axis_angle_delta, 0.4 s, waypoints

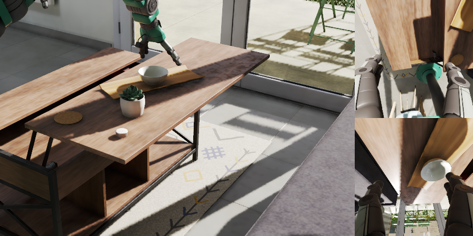R 910 -240 792, 43 -1 -90, 2 100 0, 126, tips 0 -75 146, 12 74 147, -12 74 147. L 756 209 954, 0 0 -100, -20 -98 0, 126, tips 0 75 145, 12 -74 147, -12 -74 147. Camera -512 -1242 1450, 74 48 -46, 55 -83 2

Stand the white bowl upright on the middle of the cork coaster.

right position: 5.6 8.3 -5.4; rotation: 0.02 -0.74 0.67 6.4
left position: 0.0 0.0 0.0
